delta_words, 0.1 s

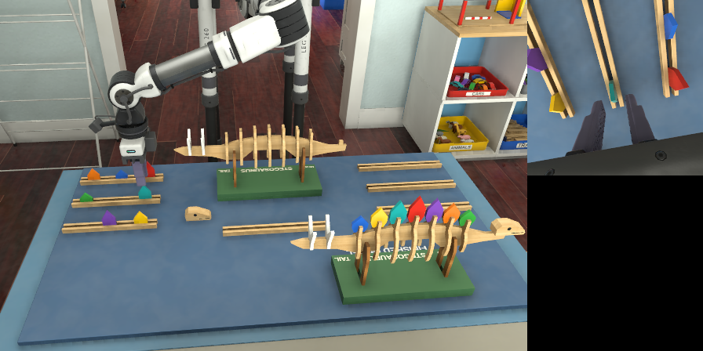R -284 652 890, 1 100 0, -9 0 100, 26. Base. Camera 739, 0 59 81, 100 -1 0

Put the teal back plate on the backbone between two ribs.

R down 7 near 1 tipaway 0
